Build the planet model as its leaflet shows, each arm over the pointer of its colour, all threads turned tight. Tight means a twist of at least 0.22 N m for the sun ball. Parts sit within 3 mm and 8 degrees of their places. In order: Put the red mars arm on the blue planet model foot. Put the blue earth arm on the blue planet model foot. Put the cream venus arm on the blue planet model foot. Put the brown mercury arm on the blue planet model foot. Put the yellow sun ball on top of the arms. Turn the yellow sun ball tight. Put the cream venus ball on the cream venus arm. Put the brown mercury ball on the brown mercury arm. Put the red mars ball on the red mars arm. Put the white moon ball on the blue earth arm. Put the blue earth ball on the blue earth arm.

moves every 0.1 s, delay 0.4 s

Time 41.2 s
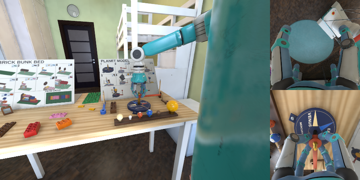C517 R504550377502600499553500585023t500482623i519500623m500518623r482500623e564469350 L420484214500600500558501581126t500573623i573500623m500427623r427500623e391442143 E445517

R500508498t500511495i483500492m500484492r517500492
Rt500509496i486500493m500487494r514500493
R500502497m500486494r515500493
Rt500511495i483500492m500484492r517500492
Rt500512494i481500490m500482491r519500490
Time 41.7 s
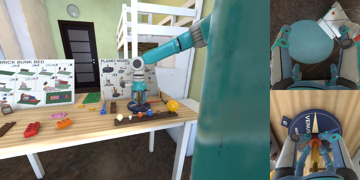C517 R504558377502600499553500585023t500482623i519500623m500518623r482500623e563473350 L420484214500600500558501581126t500573623i573500623m500427623r427500623e391442143 E445517

Rt500510495i485500493m500485493r515500493
Rt500503499i495500498m500495498r505500498
Rt500499500i501500500m500501500r499500500
Rt500498500i502500500m500502500r498500500
Rt500497500i503500500m500503500r497500500
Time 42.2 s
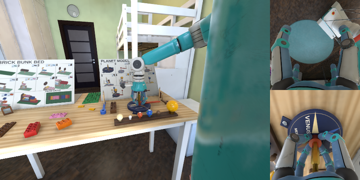C517 R504558377502600500553499585023t500482623i519500623m500518623r482500623e563473351 L420484214500600500558500581126t500573623i573500623m500427623r427500623e391442143 E445517

Rt500496500i504500500m500504500r496500500
Rt500492500i508500500m500509500r491500500
Rt500491500i509500500m500509500r490500500
Rt500492501i509500501m500509500r490500500
R499501498t500494501r493500500
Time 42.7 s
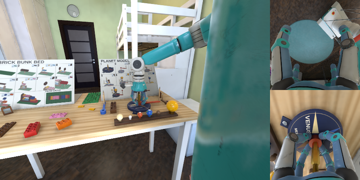C517 R504558377502600500553499585029t500478623i522500622m500521623r480500623e563473350 L420484214500600500558501581126t500573623i573500623m500427623r427500623e391442143 E445517

Rt500498501i502500501m500502500r498500500
Rt500503499i495500499m500493498r508500498
R499500498t500510497i487500496m500484495r516500495 L499501499
R499495498t500514495i481500492m500479492r521500492
R499486498i484500494m500484494r516500494
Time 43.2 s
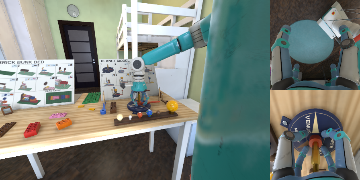C517 R504558377502600499553500585047t500470623i529500622m500531623r469500623e563473351 L420484214500600500558501581126t500573623i573500623m500427623r427500623e391442143 E445517

R499472497t500493503i508500503m500510504r490500504
R499459497t500490504i510500504m500512505r487500505
R497451496i511500504m500513505r486500505
R491451495t500497501i505500502m500505502r495500502
R473468489500500499500t500501500i500500501m500500499r501500500
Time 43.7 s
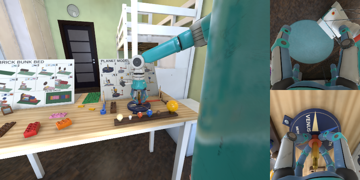C517 R504552377502600499553499585027t500479620i521500620m500519620r481500620e564471350 L420484214500600500558501581126t500573623i573500623m500427623r427500623e391442143 E445517

R456489481501500498500i498500499m500498499e470508509
R448501479502500497500m500498499r502500499
R446504479
R447506478501500498500
R447507478502500498500
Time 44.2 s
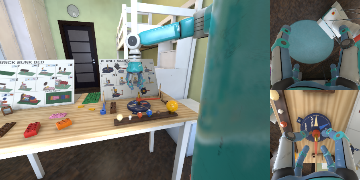C517 R493533372503600500552498585043t500472623i529500624m500529623r471500624e558466351 L420484214500600500558501581126t500573623i573500623m500427623r427500623e391442143 E445517

R449509479502499498500
R455512481502499498500
R472516488
R490518495501500499500
R499512499
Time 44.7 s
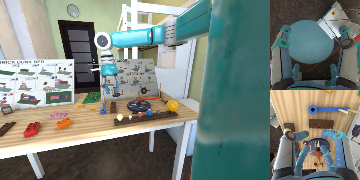C517 R465536362508600503552493585042t500472623i528500623m500528623r472500623e530475353 L420484214500600500558501581126t500573623i573500623m500427623r427500623e391442143 E445517

hold
R500501498
hold
hold
hold
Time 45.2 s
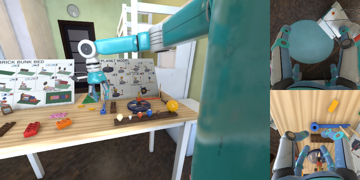C517 R458543359510599505551491585042t500472623i528500623m500528623r472500623e522479351 L420484214500600500558501581126t500573623i573500623m500427623r427500623e391442143 E445517

R500500499
hold
R501500499
hold
hold
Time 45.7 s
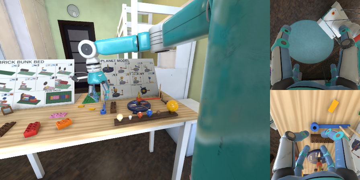C517 R458543359509599505551491585042t500472623i528500623m500528623r472500623e522479351 L420484214500600500558501581126t500573623i573500623m500427623r427500623e391442143 E445517

hold
R499506498
R499514498
R500523499501501500500e506509501
R500528499
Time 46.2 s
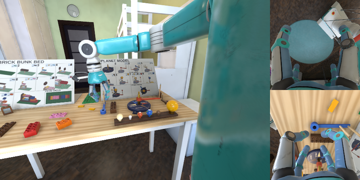C517 R458543359509599505551491585042t500472623i528500623m500528623r472500623e522479351 L420484214500600500558501581126t500573623i573500623m500427623r427500623e391442143 E445517

R499524498500501500500
R499519498
R500515499
R500514498
R500512498
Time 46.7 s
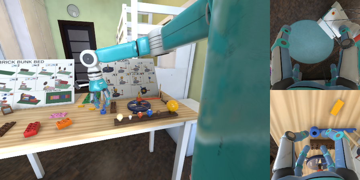C517 R458554359509599505552491585042t500472623i528500623m500528623r472500623e521483350 L420484214500600500558501581126t500573623i573500623m500427623r427500623e391442143 E445517

R500510499
R500506499
hold
hold
Rt500505500i495500500m500495500r505500500
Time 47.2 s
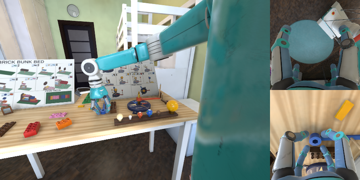C517 R458561359509599505553491585042t500472623i528500623m500528623r472500623e520487350 L420484214500600500558501581126t500573623i573500623m500427623r427500623e391442143 E445517

hold
Rt500505500m500495500r505500500
Rt500505500i495500500m500495500r505500500
Rt500505500i495500500m500495500r505500500
Rt500505500i495500500m500495500r505500500
Rt500501500i495500500m500499500r505500500
